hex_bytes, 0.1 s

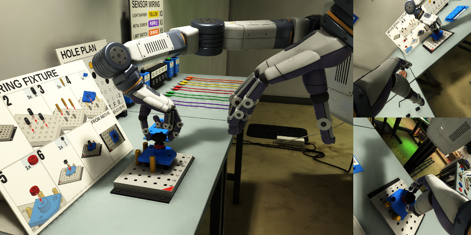R -45 315 767, 1 100 -1, 99 -1 10, 40, tips 14 19 124, 24 74 126, 6 74 125, -10 40 66, -21 39 60. L 143 163 416, 0 100 0, 91 0 -42, 96, tips 15 12 123, 21 -106 124, 4 -106 125, -13 -107 122, -28 -104 102. Base. Camera 415, 0 33 94, 100 1 0

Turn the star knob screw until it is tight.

7FB8007FD7F88067F6974800800800800800800800800800800800800800800800800800800800800800000800800800800800800800800800800800800800800800800800800
